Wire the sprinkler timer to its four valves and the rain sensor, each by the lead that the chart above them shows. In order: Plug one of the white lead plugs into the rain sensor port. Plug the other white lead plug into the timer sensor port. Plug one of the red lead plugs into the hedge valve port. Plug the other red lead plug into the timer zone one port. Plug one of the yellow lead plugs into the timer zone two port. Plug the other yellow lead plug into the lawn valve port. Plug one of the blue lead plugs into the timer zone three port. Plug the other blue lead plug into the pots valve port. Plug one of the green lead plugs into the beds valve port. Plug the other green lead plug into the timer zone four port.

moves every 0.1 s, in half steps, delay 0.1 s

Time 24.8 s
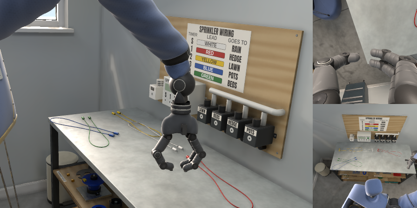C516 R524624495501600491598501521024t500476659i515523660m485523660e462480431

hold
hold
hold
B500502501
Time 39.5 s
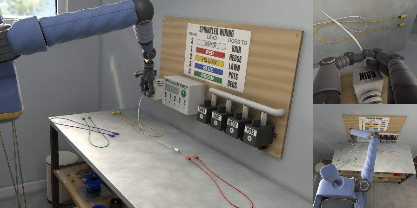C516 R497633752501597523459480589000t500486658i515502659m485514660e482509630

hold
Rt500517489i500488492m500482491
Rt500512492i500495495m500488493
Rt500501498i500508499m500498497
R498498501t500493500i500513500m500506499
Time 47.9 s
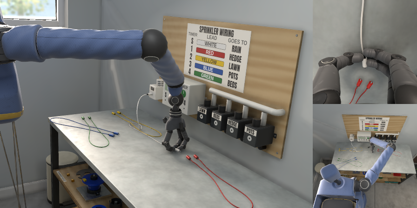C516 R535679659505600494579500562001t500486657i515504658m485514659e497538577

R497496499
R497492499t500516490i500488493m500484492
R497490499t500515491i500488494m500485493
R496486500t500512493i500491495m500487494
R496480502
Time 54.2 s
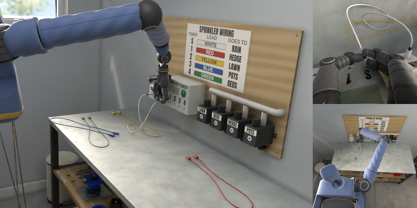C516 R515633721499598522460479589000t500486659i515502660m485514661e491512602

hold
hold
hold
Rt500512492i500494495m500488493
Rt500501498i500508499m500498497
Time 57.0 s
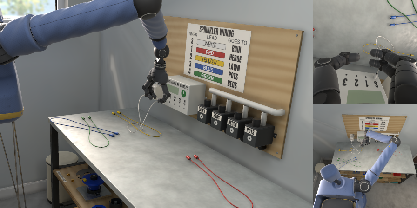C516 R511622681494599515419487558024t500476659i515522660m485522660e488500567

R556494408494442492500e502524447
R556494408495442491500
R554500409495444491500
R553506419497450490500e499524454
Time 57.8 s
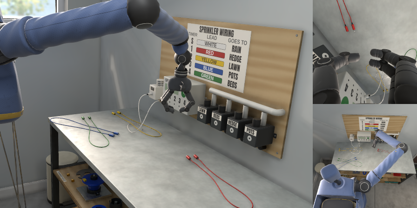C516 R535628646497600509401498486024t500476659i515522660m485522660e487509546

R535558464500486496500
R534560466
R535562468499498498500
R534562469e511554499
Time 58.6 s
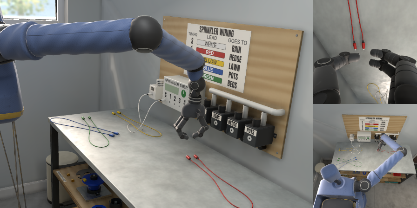C516 R550653632497600508403499476024t500476659i515522660m485522660e490527543

hold
hold
hold
hold
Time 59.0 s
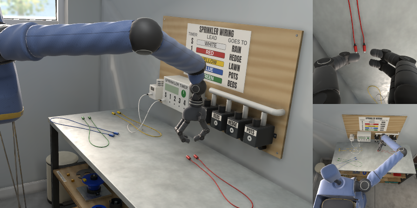C516 R550654631498600508403500476024t500476659i515522660m485522660e490527543

R501526497500494500500
R503554494500486500500
R504570491500482500500
R506568490502482499500
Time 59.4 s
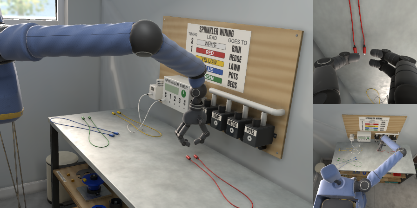C516 R551662630497600508405500470024t500476659i515522660m485522660e492532545

R503560492
R500546496499496498500e505548506
R496536502
R494532505
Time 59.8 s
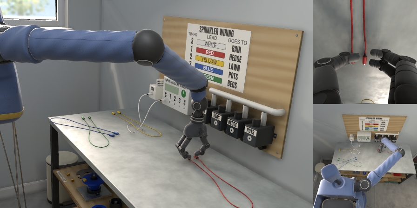C516 R552675629496600508407499463024t500476659i515522660m485522660e493540547

R492520515502500499500
R490508519t500505500i500496500m500496500
R492502515t500506500i500495500m500495500
R495504507m500495500
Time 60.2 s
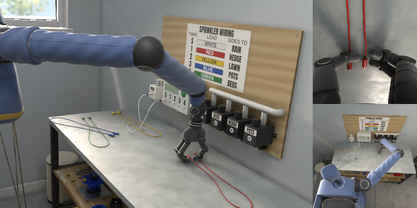C516 R551679631497600508407500463019t500479658i515520659m485521660e493542548

Rt500503500i500496501m500495500
Rt500502500i500496501m500495500
Rt500503500i500496501m500495500
Rt500500501i500496501m500499500
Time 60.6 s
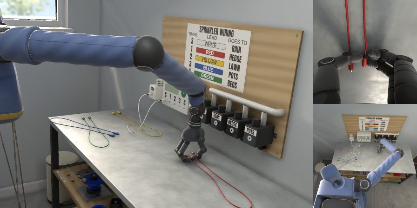C516 R551679632497600508407500463009t500483658i515515659m485515660e493542549

Rt500498500i500496501m500501500
Ri500496501
Ri500496501
Ri500496501
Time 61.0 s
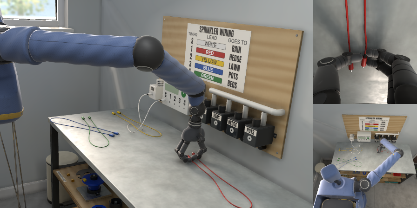C516 R551679632497600508407500463009t500482658i515510659m485515660e493542549

hold
Ri500496501
hold
Ri500496501
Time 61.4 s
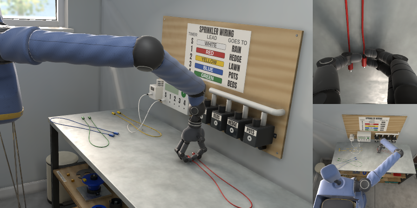C516 R551679632497600508407500463008t500481658i515507659m485515660e493542549

Ri500496501
Rt500501500i500501501
Rt500508497i500497498m500494497
Rt500515493i500492495m500488494
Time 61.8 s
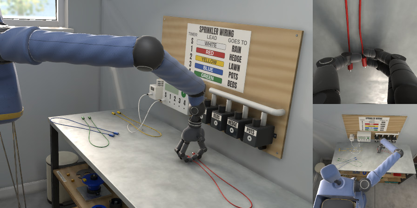C516 R551679632497600508407500463007t500481658i515506659m485515660e493542549

R496500500t500519489i500487492m500485491
R496496500i500487493m500485492
R496494502
R496492502m500484492
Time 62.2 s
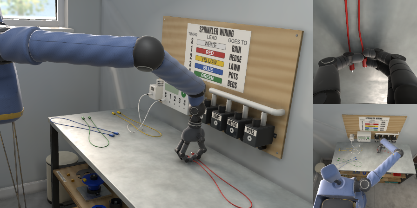C516 R551679632497600508407500463001t500485657i515504658m485514660e493542548

R496486502t500513493i500490495m500487494
R497480499t500512494i500491496m500488495
R497472499i500491495
R497464499i500490495m500488494
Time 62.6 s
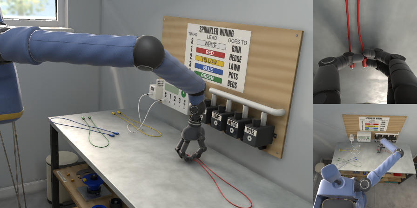C516 R551677632497600508407500463001t500485658i515504659m485514661e493541547

R496460502
R496462502
R497468499
R497474499
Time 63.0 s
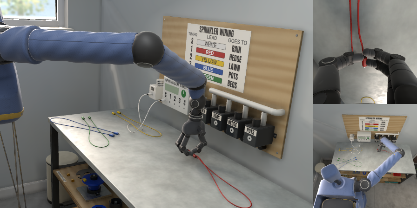C516 R551669632497600508407500463001t500485658i515504660m485514661e492537546

hold
hold
hold
R498496501
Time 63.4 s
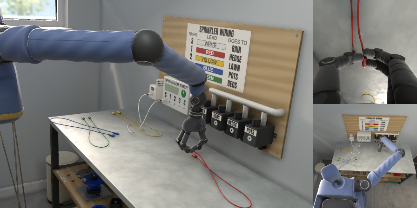C516 R551667632497600508407500463001t500485658i515504660m485514661e492537546

hold
hold
R500472491498510501500
R505448479499522503500
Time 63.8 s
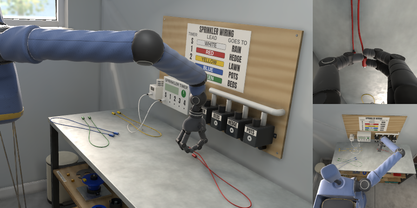C516 R551665631497600508406500466001t500485658i515504660m485514661e492536545

R511436465498540505500t500514492i500489493m500487493e493484477
R515440452497554508500e493488477
R518444448498560510500e493492477
R517450451498560510500t500516490i500488492m500485492e492498475
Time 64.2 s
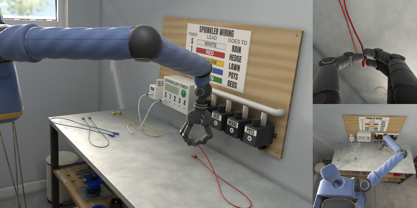C516 R555653622495599509400494502001t500485658i515504660m485514661e489532538

R517450455500560509500t500517489i500486491m500484491e492500475
R516450456500562509500t500518488m500483490e491502473
R516450453502562508500e489500470
R514452452502560508500i500486491e488500468
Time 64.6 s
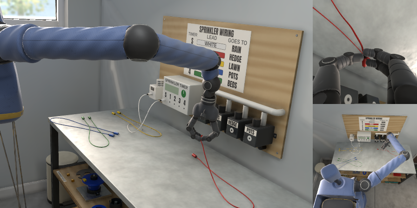C516 R559643612493599512412488546001t500486658i515504660m485514661e486531529

R515448452505560509500e486486469
R518448452505560509500e484482470
R524452456505556506500e487492475
R531458464505548504500
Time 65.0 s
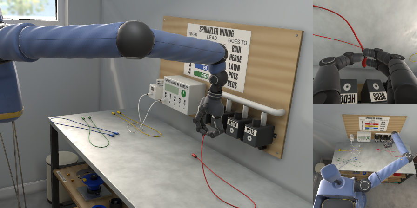C516 R564633602495598519441481579000t500486658i515504660m485513661e482528521

R538478487502534504500
R544498511501520502500
R539508523500510500500
R531508520t500517490i500487492m500484492
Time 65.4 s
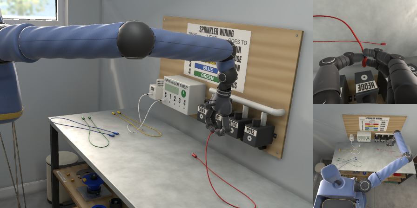C516 R574632602496598521457479588000t500486658i515504660m485513661e485529526

R522502516t500516490m500485492
R515500512t500513492i500489493m500487493
R508498507i500489493
hold
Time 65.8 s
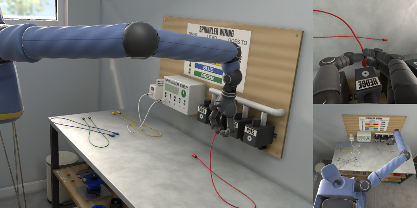C516 R578633604496598521457479588001t500486659i515504660m485513661e487530531

R496496502
hold
hold
hold
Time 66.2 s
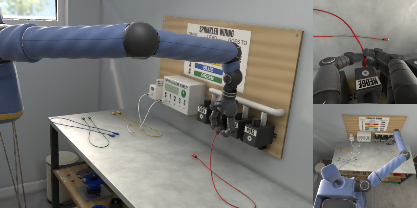C516 R578633604497598521457479588001t500486659i515504661m485513661e487530531

R504494507502496499500
R512494514501494497500
R515494517501496497500
R514496513
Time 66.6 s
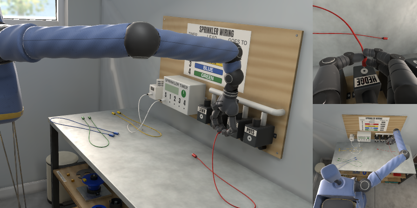C516 R581632607497598522454479586001t500486659i515504661m485513661e488530535

R509496509
R508494507
R506494508
R507496510
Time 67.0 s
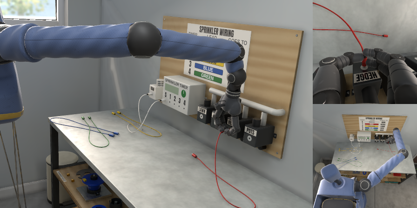C516 R583632608497598522454479586001t500486659i515504661m485513661e489530538

R510496511t500515490i500487492m500485492
R513496511t500517489i500486491m500484491
Rt500519488i500485490m500482490
hold
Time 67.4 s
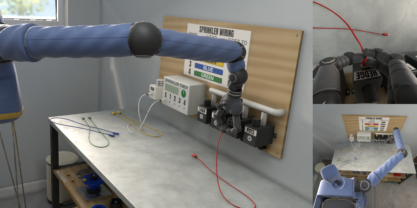C516 R585632609497598522454479586001t500486659i515504661m485514661e490530541

R499496503e505500513
R496496500e503498510
R494496501
hold
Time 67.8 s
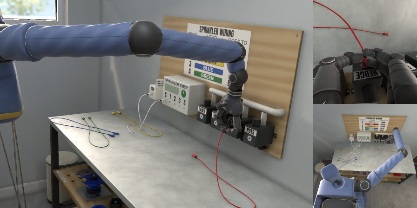C516 R585633609497597522454479586000t500486659i515504660m485513661e490529540

hold
hold
Rt500513491i500492493m500488493
Rt500501498i500506498m500499497
Rt500493501i500512499m500506499
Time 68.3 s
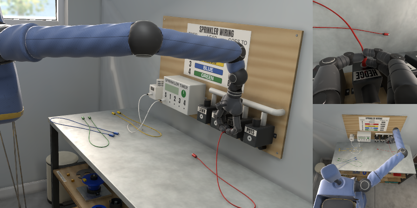C516 R585633609497597522454479586002t500485659i515506660m485513661e490529540

Rt500492501i500514500m500507500
Rt500492501i500513501m500508501
Rt500497499i500507500m500503500
Rt500500499i500502500
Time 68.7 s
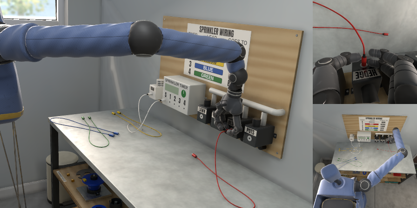C516 R585632609497597522454479586021t500477659i515521660m485521660e490529540

hold
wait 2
R489474497t500498500i500502500m500502500
R479454490
R462452479
